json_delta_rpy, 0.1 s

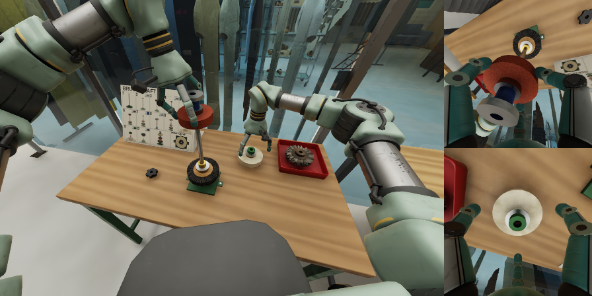R 590 -207 98, 0 0 -100, 42 91 0, 136, tips 0 -76 147, 66 38 147, -66 38 146. L 493 37 339, -4 -24 -97, 16 96 -24, 90, tips 0 40 145, 55 -24 147, -53 -25 147. Base. Head -7 43. Camera 109 -11 555, 72 -9 -69, -12 -99 0

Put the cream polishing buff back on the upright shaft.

{"left": {"position": {"x": -0.1, "y": -0.2, "z": -1.9}, "grip": 0.53, "index": {"index_x": -0.7, "index_y": -0.2, "index_z": -1.0}}}
